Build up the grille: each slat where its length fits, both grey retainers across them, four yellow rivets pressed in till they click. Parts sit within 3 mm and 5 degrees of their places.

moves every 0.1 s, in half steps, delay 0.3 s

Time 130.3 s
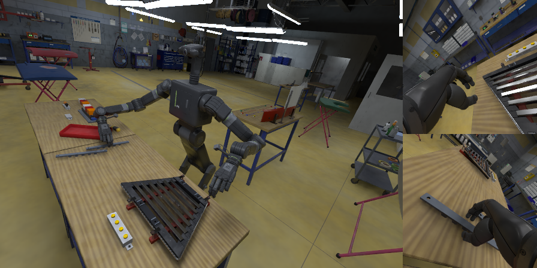C525 R369676533508599490562487423035t515522624i524572625m506572625r490540566l479539560e395626613 L539633396481593468547537580023t516472625i524435626m506435625r490460566l478461560e603617492

Rt501506500i498498500m498497500
Rt499503501i499498500m498497501
Rt499503501
Rt500504501i500498501m499497501
R498500500t501506500i500498500
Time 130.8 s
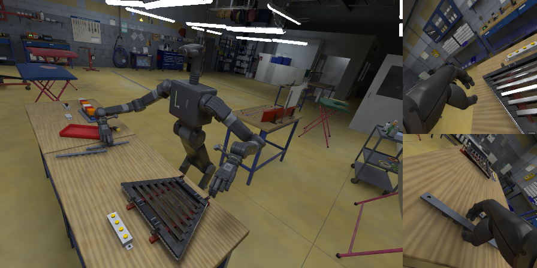C525 R369677533508599490562487423034t515523624i523572625m506571625r490540566l479539560e395626613 L539633396481593468547537580023t516472625i524435626m506435625r490460566l478461560e603617492

Rt501507500i500498500m499497500
Rt501507499i500498500m500496499
Rt501507499i500498500m500496499
Rt501508499i499498500m500496499
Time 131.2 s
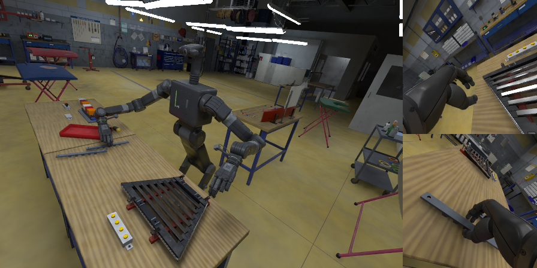C525 R369677533508599490562487423024t515529625i523568625m504567626r490540566l479539560e395626613 L539633396481593468547537580023t516472625i524435626m506435625r490460566l478461560e603617492

Rt500509498i499498500
Rt499510497
Rt498510497
Rt499510497
